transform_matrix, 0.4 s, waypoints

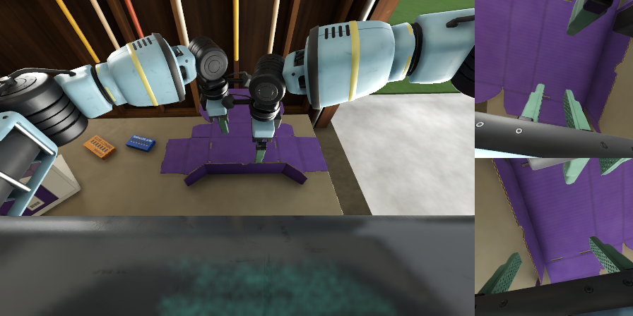R 466 -59 979, 7 2 -100, 100 -1 7, 110. L 529 38 982, 2 -13 -99, -100 -1 -2, 32. Base. Head 0 56. Camera 123 0 1399, 56 0 -83, 0 -100 0
right matrix: 0.006 0.997 0.072 0.466 1.000 -0.007 0.017 -0.059 0.017 0.072 -0.997 0.979; gripper: 0.110
left matrix: 0.003 -1.000 0.019 0.529 -0.992 -0.006 -0.127 0.038 0.127 -0.019 -0.992 0.982; gripper: 0.032
base: 0.000 0.000 0.000
head: -0.001 0.977

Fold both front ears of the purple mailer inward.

right matrix: 0.049 0.998 0.028 0.463 0.999 -0.049 -0.020 -0.068 -0.019 0.029 -0.999 0.985; gripper: 0.070
left matrix: 0.056 -0.998 0.015 0.515 -0.998 -0.057 -0.030 0.048 0.031 -0.013 -0.999 0.985
head: 0.000 0.977
